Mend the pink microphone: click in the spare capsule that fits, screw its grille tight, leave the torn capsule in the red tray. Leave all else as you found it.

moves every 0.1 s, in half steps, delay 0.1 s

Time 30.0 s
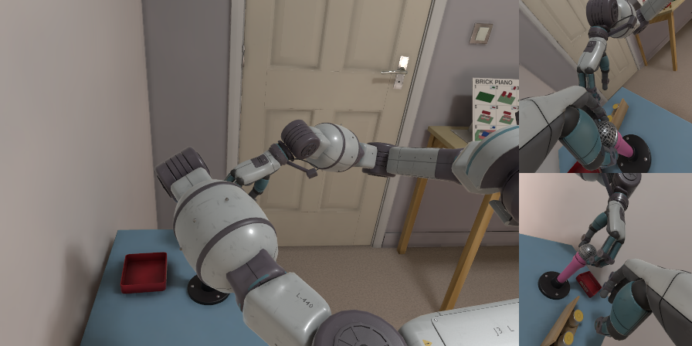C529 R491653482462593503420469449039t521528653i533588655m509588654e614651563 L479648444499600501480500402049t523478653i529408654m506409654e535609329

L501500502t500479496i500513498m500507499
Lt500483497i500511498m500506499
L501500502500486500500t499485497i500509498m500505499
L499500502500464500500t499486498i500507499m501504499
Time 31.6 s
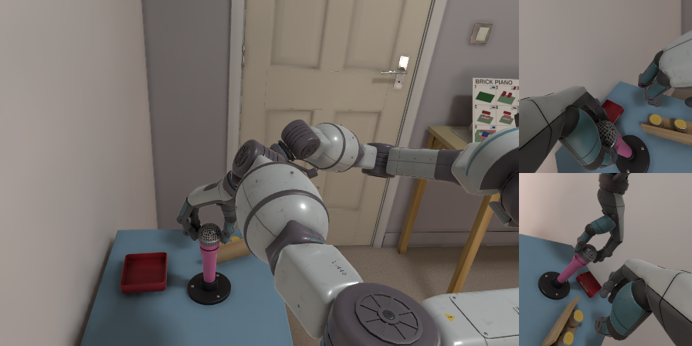C529 R491652482462593503420469449039t521528653i533588655m509588654e613652563 L479648445500600501598500478049t522478653i530408654m506409654e536593325

L498500501498386499500
L500502500496382499500e483492628
L500502500494380498500e494454632
Re500504500 L500502500495380496500e507416638
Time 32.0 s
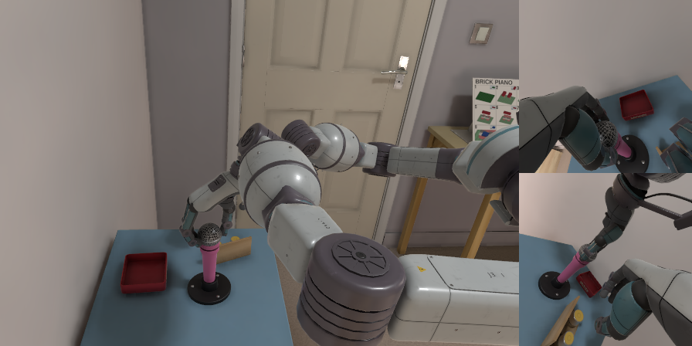C529 R491652482462593503420469449039t521528653i533588655m509588654e614651563 L478648445500600502584499554049t522478653i530408654m506409654e533591344

L500502500497380497500e520408637
L501500498497380497500t502487499i500507499m500504500e528418638
L502500499499380498500e524462618
L502500501499396498500t501494500i500503500m500502500
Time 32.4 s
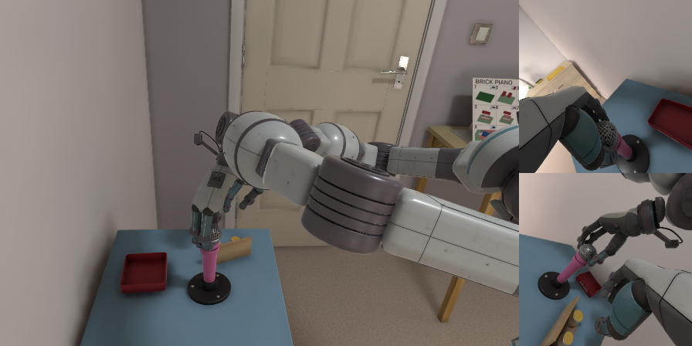C529 R492652482462592503420469449039t521528653i533588655m509588654e614651563 L478648444499600501517499598049t522478653i530409654m506409654e535574370

L502502501499422498500t499500500i499500500m500500499e504528557
L502502501499464496500
L502502501501508498500t500501500i500499500m500499500e496510493
L501500502501552498500e500476471
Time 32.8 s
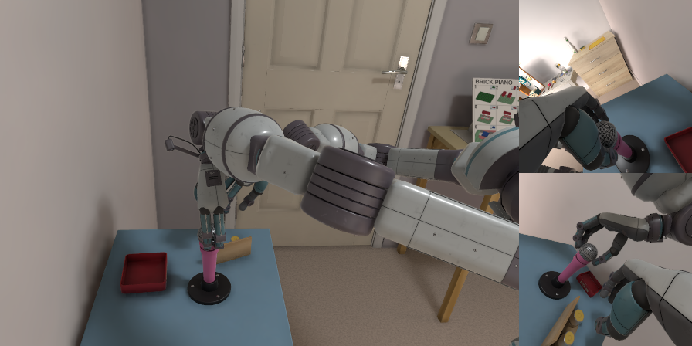C529 R491653482462593503420469449039t521528653i533588655m509588654e613652563 L478648444499600500474500597052t521480654i530407655m506408654e537576383

L501502502501584498500t500501499i500498500m500498500e507446456
L501498502500600500500t500504500i500496500m500495500
L503500503500604500500t500504500e506450424
L501498502500606500500t500502500e502466409
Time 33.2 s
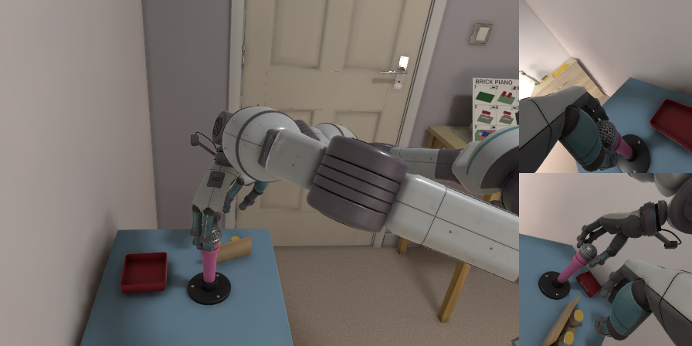C529 R492653482462593503420469449039t521528653i533588655m509588654e614651563 L478648444500600500531500595058t522482653i530404655m506404654e537569375

L502498501500606500500
L500498500502606501500i500499500m500499500
L502498501502606501500e506490387
L502500501502606499500
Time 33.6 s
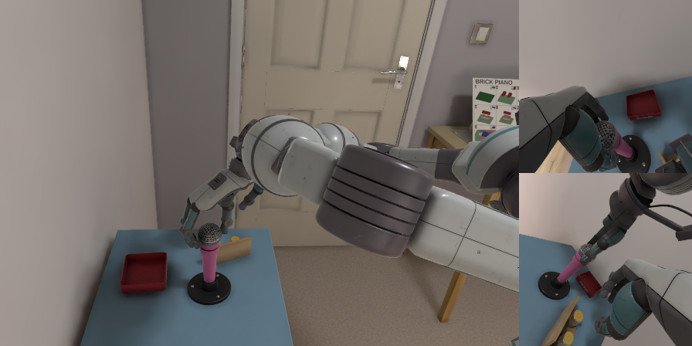C529 R491652482462592503420469449039t521528653i533588655m509588654e614651563 L478648445500600499587501549060t522483653i530402655m506402654e538563356

L502498501502606499500t500499500i500501500e509514386
L501500498502602499500t500496500i500504500m500504500e510524388
L501500498504596499500t500495500i500505500m500505500e513518408
L501500498504586499500t500495500i500505500e511520426
